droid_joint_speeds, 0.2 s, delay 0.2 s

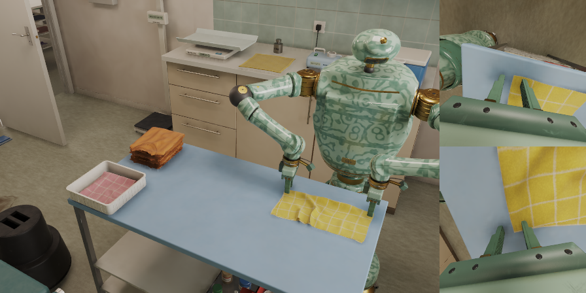R joints 101 44 -122 126 -129 76 -33, 367 -186 14, 1 0 -100, 99 12 1, 37. L joints 85 40 -104 126 -140 93 152, 354 143 14, 1 0 -100, 100 1 1, 34. Torso joints 300. Base. Camera 1611 196 1001, -74 -42 -52, -49 87 -2

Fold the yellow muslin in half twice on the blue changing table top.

[0.00, -0.01, 0.00, -0.02, 0.01, 0.00, -0.01, 0.66, 0.00, 0.00, 0.00, -0.01, 0.00, -0.01, -0.01, 0.69, -0.001, 0.000, 0.000, 0.00]
